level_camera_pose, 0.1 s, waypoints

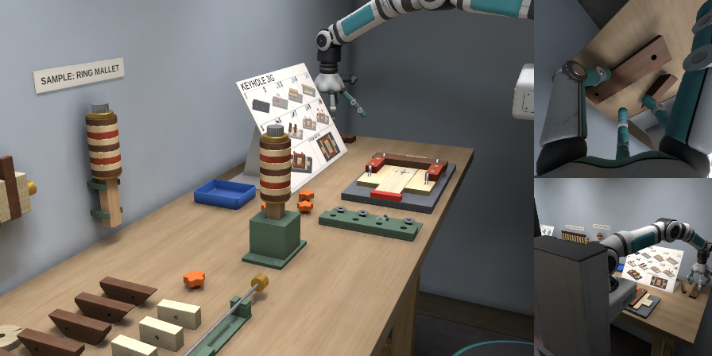R 198 397 1790, 0 100 0, -47 0 -88, 66, tips 0 -42 146, 113 -36 129, 24 33 146, -24 33 146, -110 -36 132. Base. Camera 1309, 0 32 95, 100 1 0
R549599698500600500453500412066t500500500i500500500m500500500r500500500l500500500 B500500500

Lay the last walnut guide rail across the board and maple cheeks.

R549605698500600500453500412067r499501500l497499496 B500499500
